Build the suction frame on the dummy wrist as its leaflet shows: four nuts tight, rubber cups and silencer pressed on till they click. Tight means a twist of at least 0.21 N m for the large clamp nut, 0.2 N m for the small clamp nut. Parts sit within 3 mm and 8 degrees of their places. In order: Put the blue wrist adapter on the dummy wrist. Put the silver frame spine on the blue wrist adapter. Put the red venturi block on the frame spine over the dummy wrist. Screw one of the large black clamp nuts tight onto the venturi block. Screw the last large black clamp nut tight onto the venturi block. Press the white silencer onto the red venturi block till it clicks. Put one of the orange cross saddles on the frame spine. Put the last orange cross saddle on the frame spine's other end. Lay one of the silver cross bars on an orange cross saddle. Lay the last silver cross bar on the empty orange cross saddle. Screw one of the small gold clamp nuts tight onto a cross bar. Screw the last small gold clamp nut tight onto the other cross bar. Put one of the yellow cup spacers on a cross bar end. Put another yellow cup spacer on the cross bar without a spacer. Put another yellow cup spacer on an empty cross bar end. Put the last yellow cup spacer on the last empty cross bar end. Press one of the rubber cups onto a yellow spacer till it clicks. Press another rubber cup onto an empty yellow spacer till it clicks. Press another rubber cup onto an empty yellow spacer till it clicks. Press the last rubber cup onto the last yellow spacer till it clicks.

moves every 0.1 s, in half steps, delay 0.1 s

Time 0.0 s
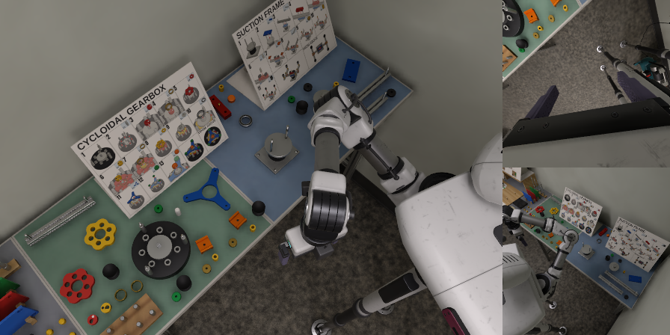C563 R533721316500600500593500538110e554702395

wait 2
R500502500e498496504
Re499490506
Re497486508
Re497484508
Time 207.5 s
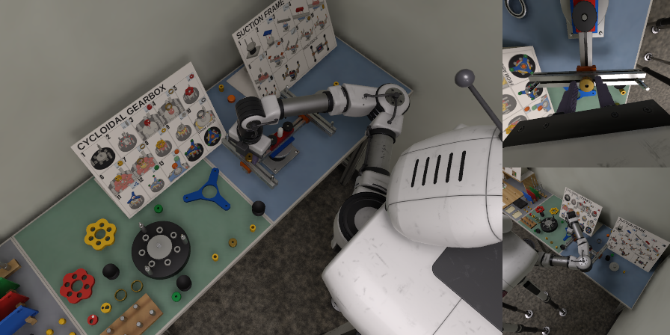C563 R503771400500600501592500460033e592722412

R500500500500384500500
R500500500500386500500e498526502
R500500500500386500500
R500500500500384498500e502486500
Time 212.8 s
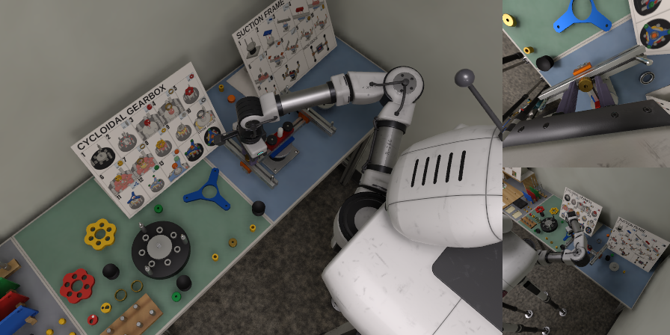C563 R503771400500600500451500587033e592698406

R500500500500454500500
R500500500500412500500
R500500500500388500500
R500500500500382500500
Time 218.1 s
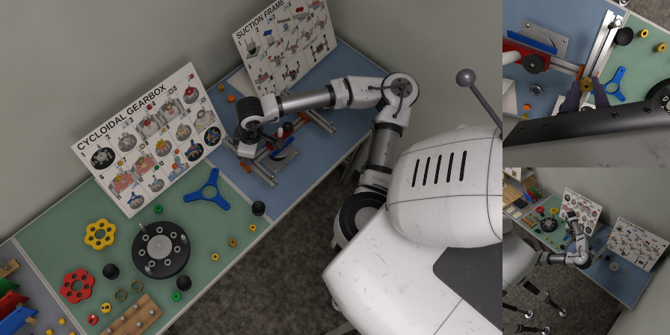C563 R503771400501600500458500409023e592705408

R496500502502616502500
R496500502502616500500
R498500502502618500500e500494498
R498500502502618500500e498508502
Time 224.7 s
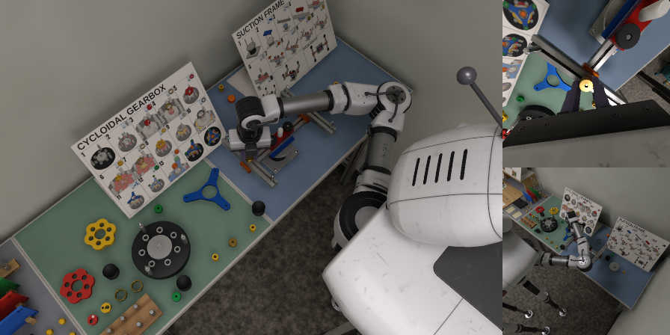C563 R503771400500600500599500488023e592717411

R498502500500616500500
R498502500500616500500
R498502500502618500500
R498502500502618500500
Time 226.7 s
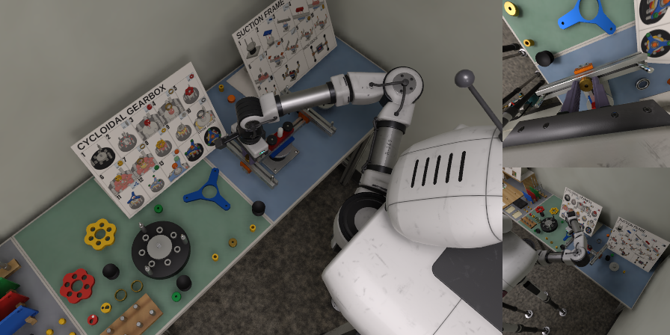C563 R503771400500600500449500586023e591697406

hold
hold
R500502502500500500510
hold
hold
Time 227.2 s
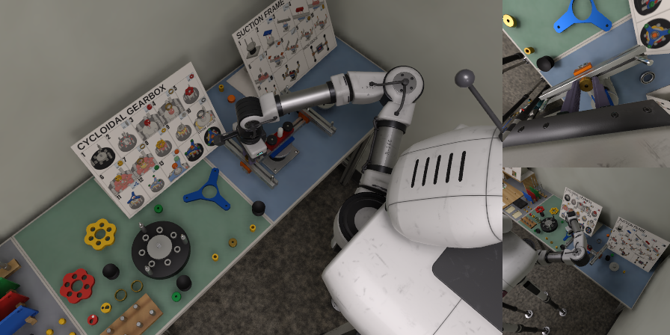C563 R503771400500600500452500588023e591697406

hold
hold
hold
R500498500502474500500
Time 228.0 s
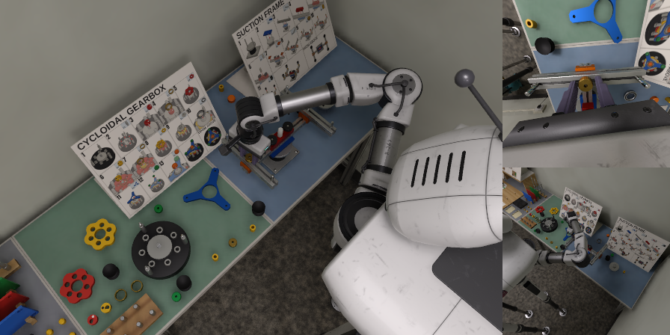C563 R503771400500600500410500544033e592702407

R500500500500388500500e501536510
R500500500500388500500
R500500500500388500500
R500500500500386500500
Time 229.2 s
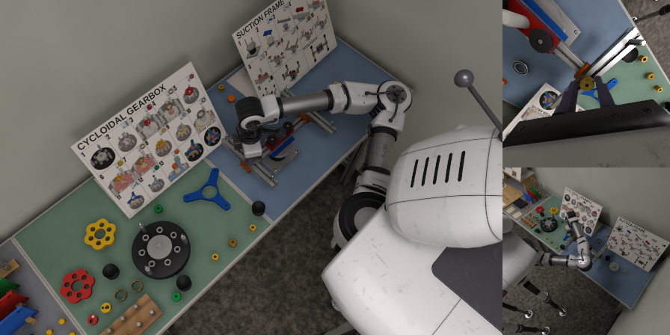C563 R503771400500600501539501408033e592718411

R500500500500388500500
R500500500500386500500
R500500500500386498500
R500500500500388498500e492520503
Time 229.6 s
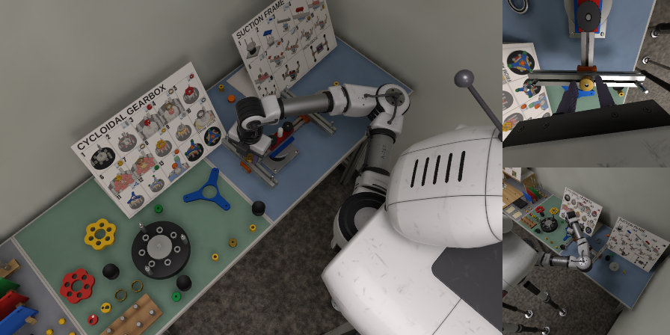C563 R503771400500600501597500474033e592722412

R500500500500388500500
R500500500500388500500
R500500500500386498500
R500500500500386498500e502486500
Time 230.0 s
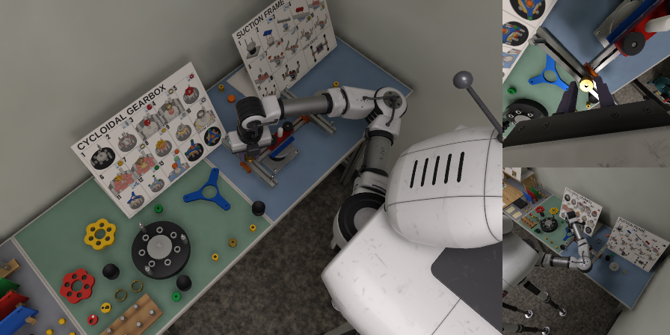C563 R503771400500600500586500552033e591726412

R500500500500388500500e504478498
R500500500500412500500
R500500500500454500500
hold
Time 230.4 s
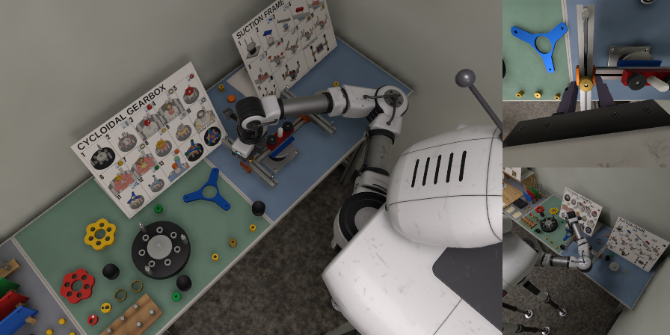C563 R503771400500600500550500586033e591724412

R500500500
R500500500500500500467
hold
R500500500
hold
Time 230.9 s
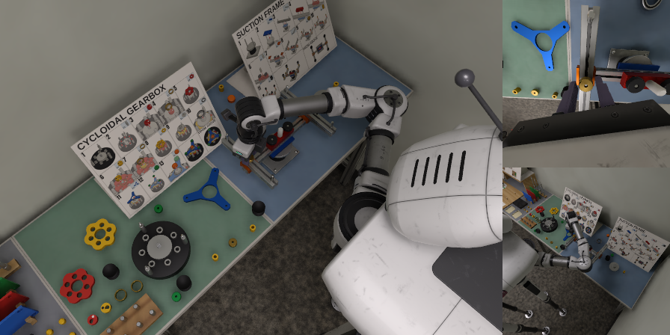C563 R503771400500600500550500587033e591724412

hold
hold
hold
hold
R500500500500526500500
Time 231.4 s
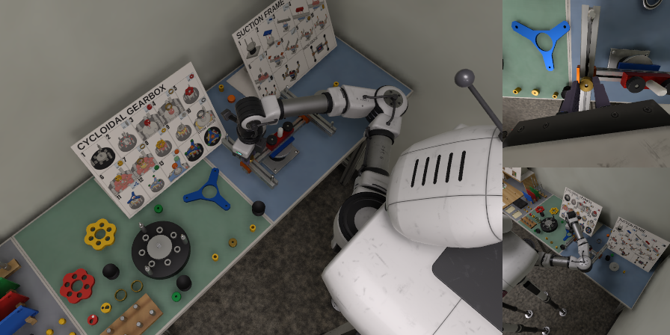C563 R503771400500600500550500587024e591724412

R500500500500570500500
R500500500500604500500
R500500500500614500500
R500500500500616500500
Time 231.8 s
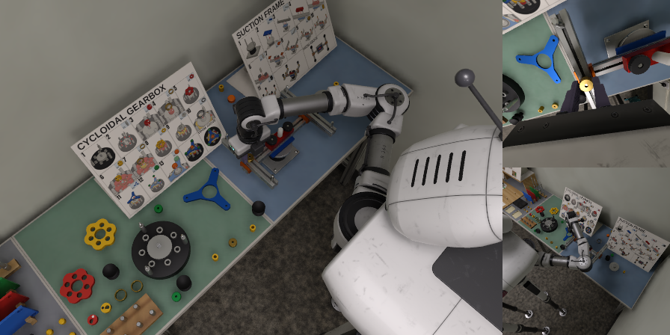C563 R503771400500600500591500541024e592720411

R500500500500618500500
R500500500500618500500
R500500500500616500500
R498500500500616500500
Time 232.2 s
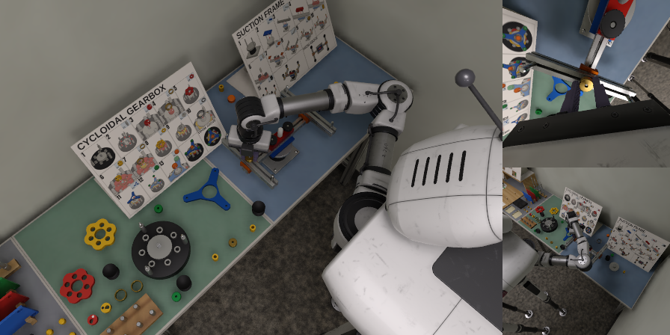C563 R503771400500600500587500451024e592716411

R498500500500618500500e500484498
R498500500500618502500
R498500500500618502500
R496500500502616500500
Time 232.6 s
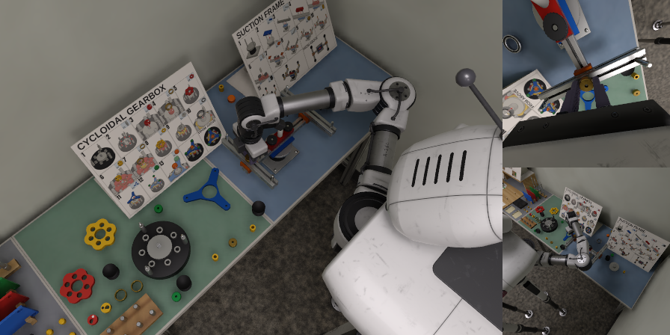C563 R503771400500600500531500405024e593711410

R496500500502616500500
R496500500502618502500
R496500502502618502500
R498500502500616502500
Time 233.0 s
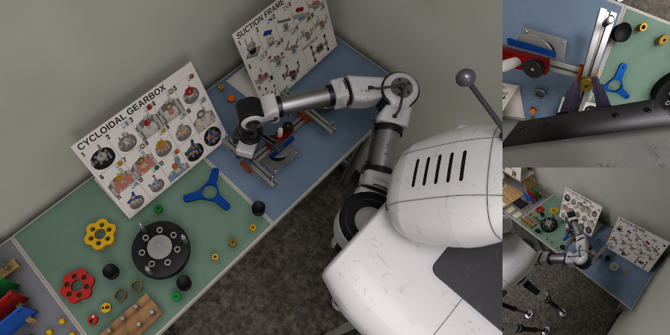C563 R503771400500600500450500413024e592705408

R498502502500616502500
R498502502502618500500e497474492
R498502502502618500500e498500500
R498500502500618500500
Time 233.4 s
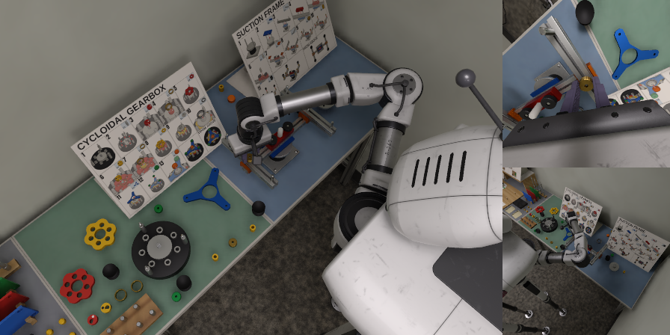C563 R503771400500600500403500478025e592701407

R498500502500620500500e500492498
R500500500500618500500e500506502
R498500498500616500500e498504502
R498500498500594500500
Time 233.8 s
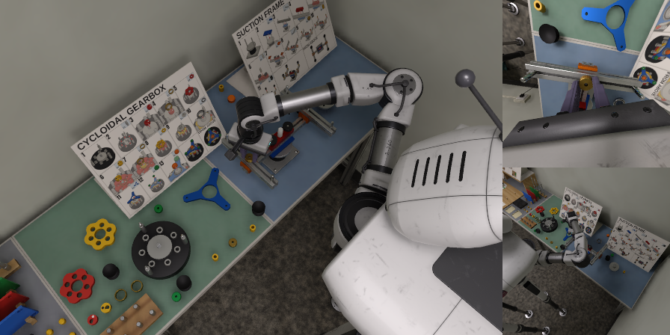C563 R503771400500600500418500557025e592701407

R498500500500550500500
hold
R498500502500502500500
hold
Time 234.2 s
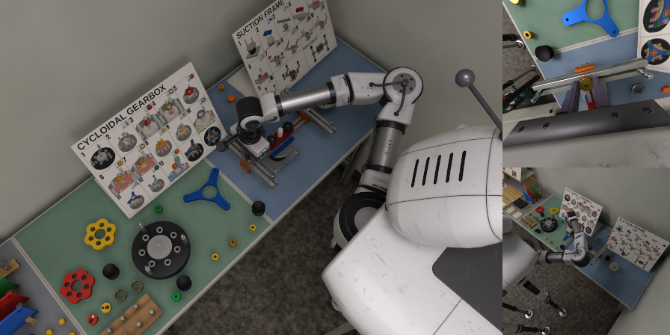C563 R503771400500600500432500574025e591699407

R498500502500500500513
hold
hold
hold
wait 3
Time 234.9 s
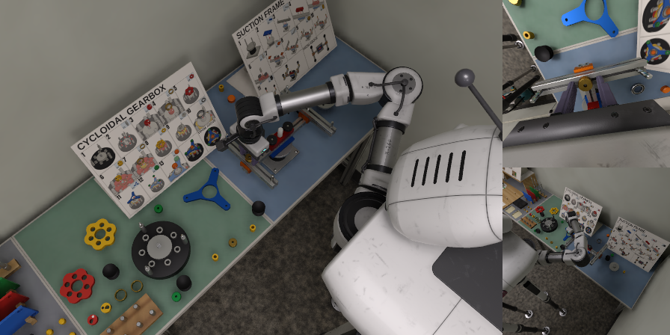C563 R503771400500600500432500574038e591699407

hold
R500476498
R498450496
R486434488502492500500e492486497
R471436475502482500503e473512513
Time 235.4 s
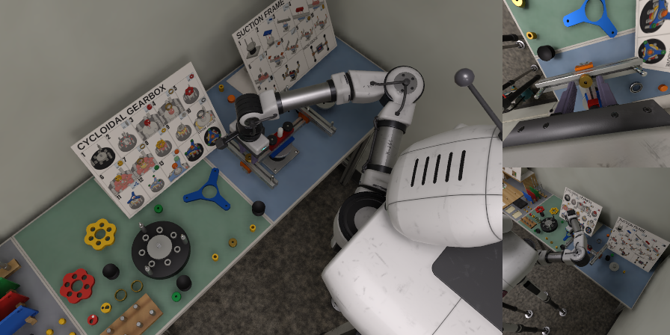C563 R502765400500600500432500574038e591696406

R455460461500472500500e450516520
R446486452500466500500e436514522
R447504448500462500500e431508516
R453510447500462500500
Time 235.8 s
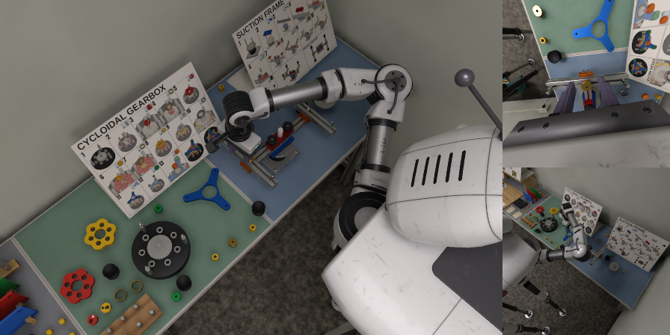C563 R493758391500600501419500558041e579699410

R465520446500462500500
R475526445498462500500
R485534443498462500500
R493538442500464500500
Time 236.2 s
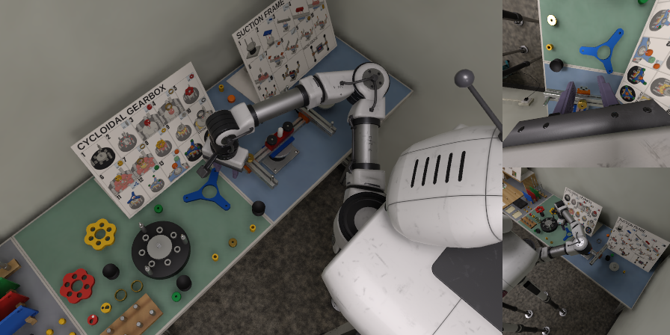C563 R486762380500600500406500534041e569702412

R499542444500464500500
R503544443500462500500
R507548443500462500500
R511550442500462500500
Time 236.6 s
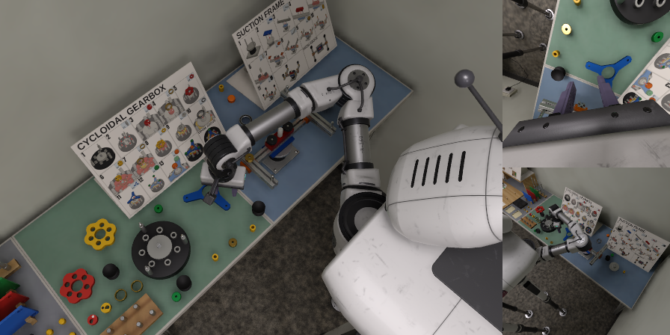C563 R486772367500600501400500504041e562706413

R513552442498464500500
R513552440498464500500e465534506
R513552442500462500500
R513552444500464500500
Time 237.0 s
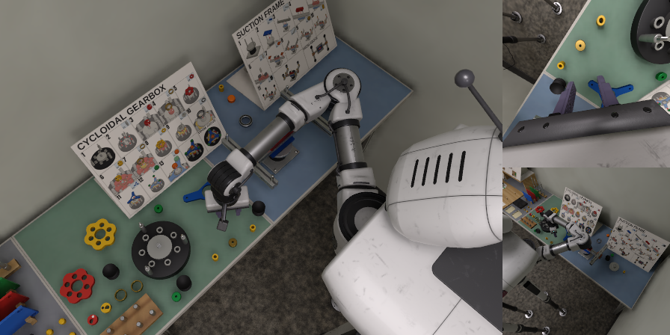C563 R489783355500600501403500477041e555712414

R512556448500468500500
R511560456498474500500
R507556473498482500500
R503548490
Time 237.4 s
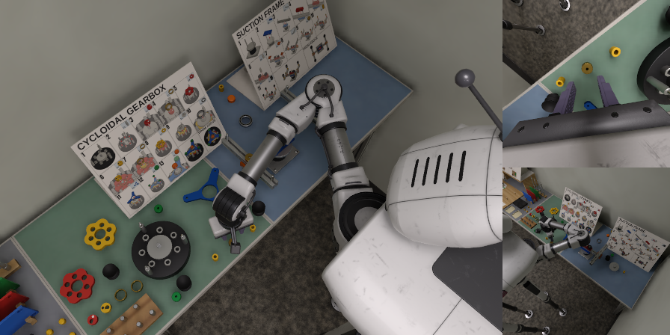C563 R490794346500600500408500460041e547718414

R500528498
R500510500
hold
hold
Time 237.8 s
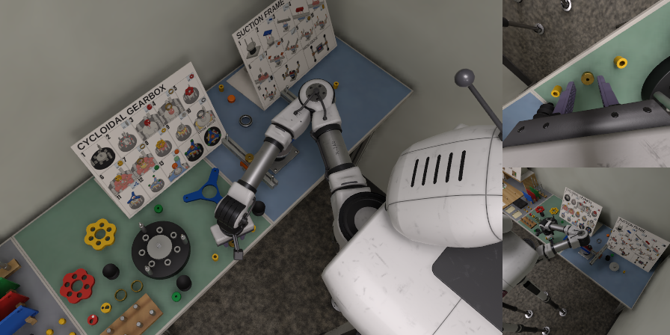C563 R491799346500600500409500458041e546720414

R498514498
R496526498
R496530498500498502500
R498526498
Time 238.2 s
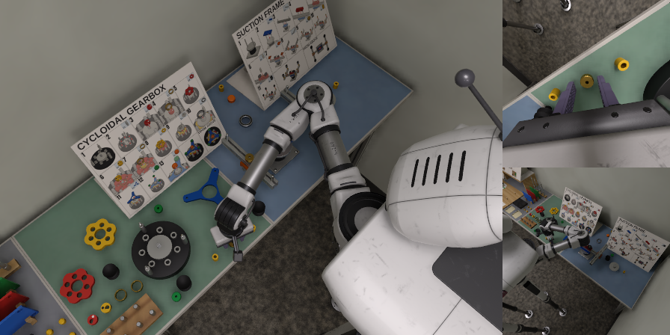C563 R490804345499600500409500458041e545722414

R500516498
hold
hold
R500500500500500500460
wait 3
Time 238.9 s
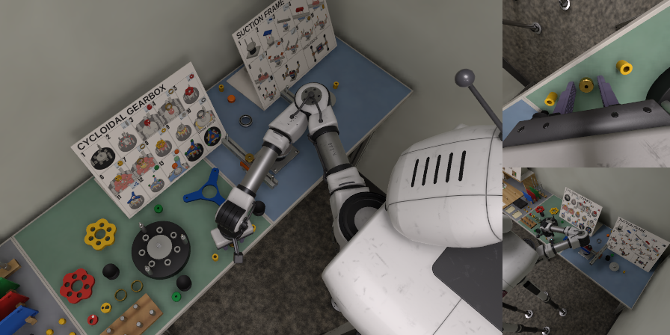C563 R490805345499600500409499458041e544723414

hold
hold
hold
hold
R500472502
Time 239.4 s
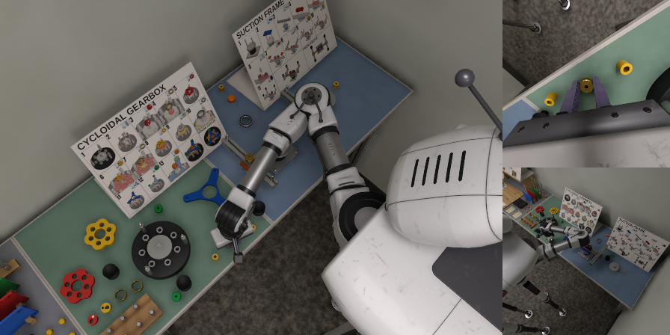C563 R490805345499600500409499458025e544723414

R501444508500496500500
R501428528500484500500
R502426548502470500500
R500424563502464498500e565466504
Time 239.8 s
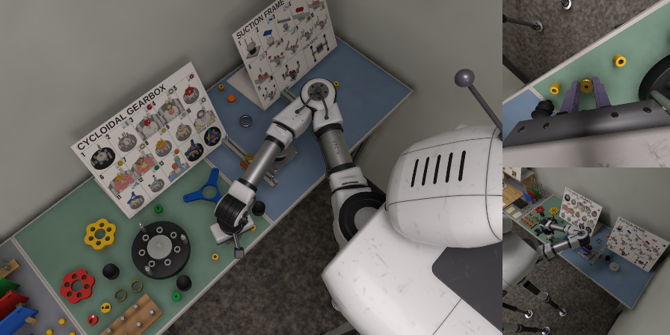C563 R490792351499600500415499448025e552715414

R500426564500462498500e567474502
R502430566500462500500
R504432566500462500500
R508436566500462500500
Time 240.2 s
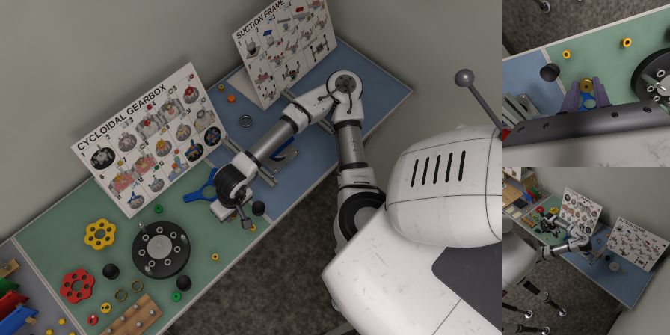C563 R491777364499600500432500427025e566710414

R512442567500460500500
R520450568502460500500
R527456569502460500500
R532464569500462498500
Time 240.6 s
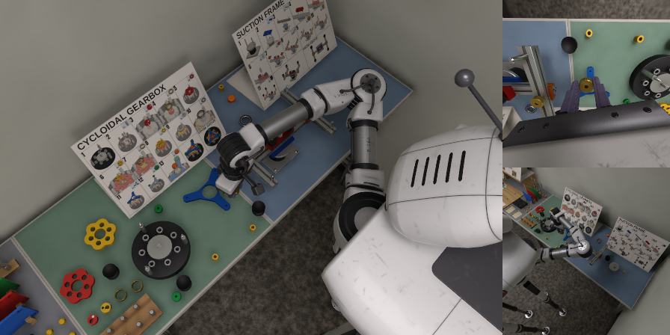C563 R495766378499600500455500411025e578709413

R537468570500462498500
R543474569502460500500
R547480571502460500500
R551486570500462500500
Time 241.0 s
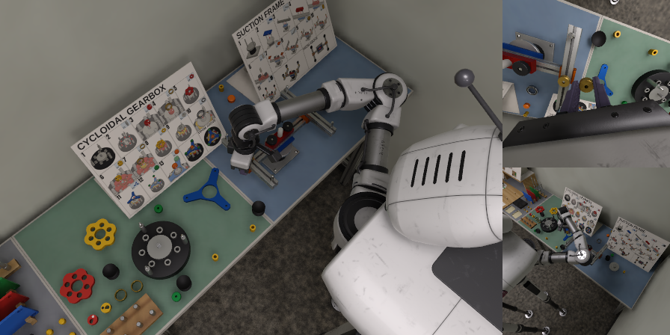C563 R504760393499600500482500402025e592712410

R555490572500462500500
R559494571500460500500e567500472
R563496573502460498500e565490468
R565498573502462498500
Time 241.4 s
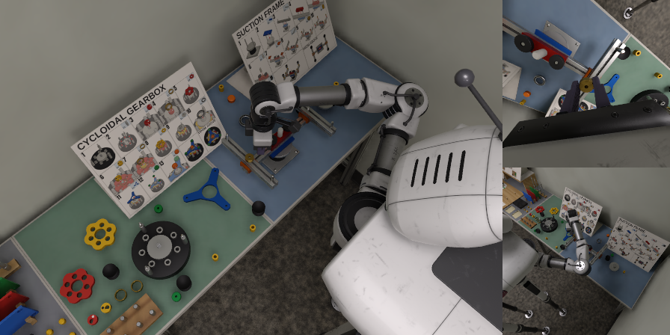C563 R516759407499600500509500400025e605713405

R565500573500462500500
R565500573500460500500e550494468
R565500573502460500500e543486469
R565498573502462500500e537498473
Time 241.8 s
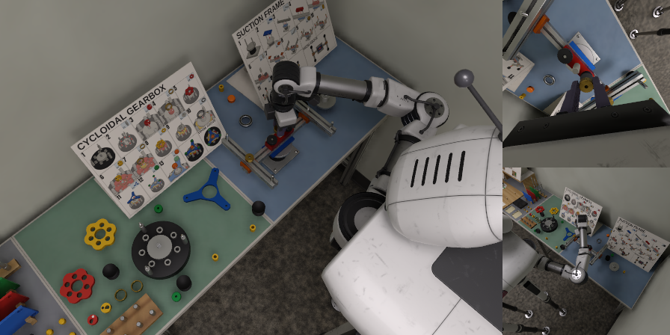C563 R528759421499600500533500406025e616714399

R565500573500462500500
R565500573500460498500e528496479
R563502569502462498500e522482479
R556508562502466500500e516488484
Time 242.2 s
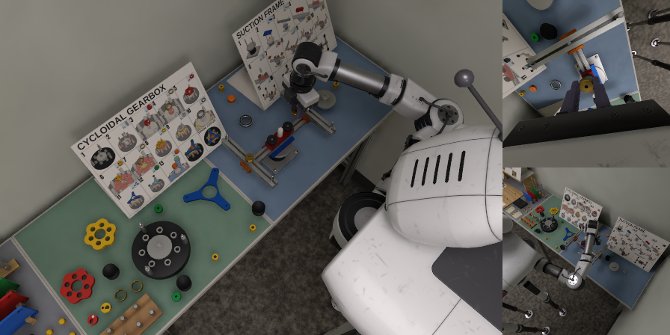C563 R542759436500600500558500418025e621714394

R544520551500472500500e511510493
R526534531500484500500
R512540513502486500500
R502526504502460500500
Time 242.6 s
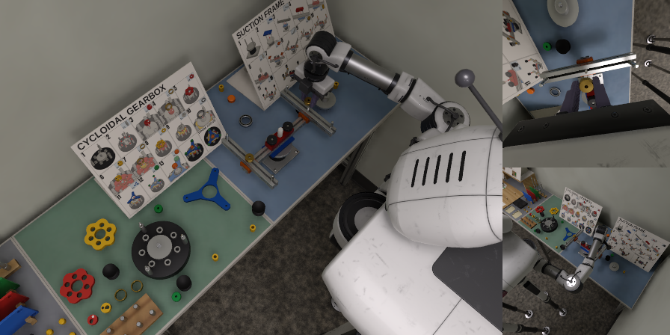C563 R550765444500600500572500430025e623717393

R500510500500428500500
R500500500500408500500
R500500500500404500500
R500500500500404498500
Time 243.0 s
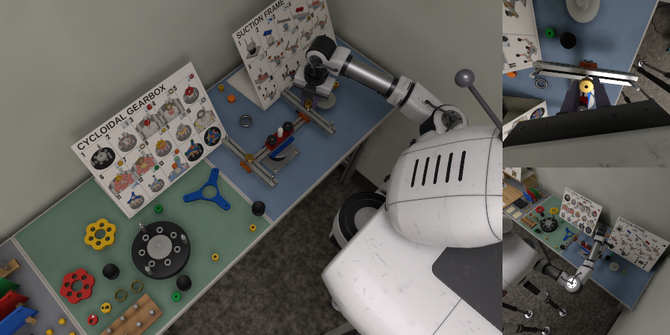C563 R550766444499600500596501473025e623720394

R500498500500404498500
R500498500500404500500
R500500500500412500500
R500500500500442500500
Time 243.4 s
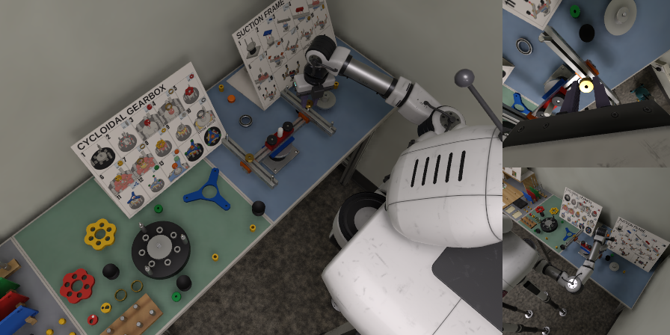C563 R550766444500600500592500540025e623722394

hold
hold
hold
R502502500
R502504500
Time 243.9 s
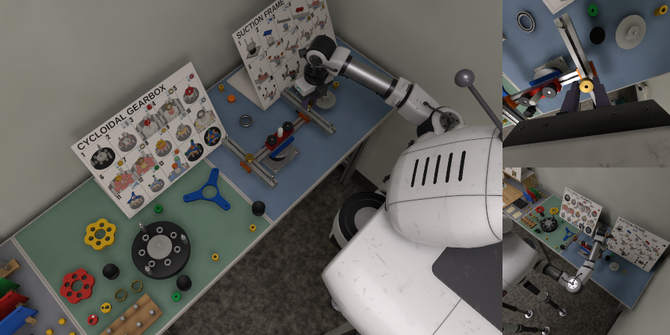C563 R550766444500600500583500555025e623722394

R502508500
R500510502
R500510502
R500512500
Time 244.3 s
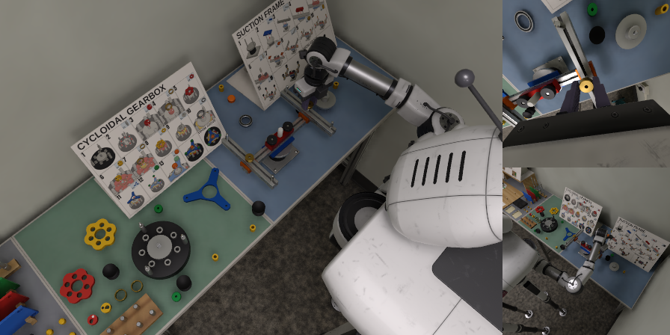C563 R550768445500600500583500555025e623723394

R500512498
R500514498
R500514498
R500514498
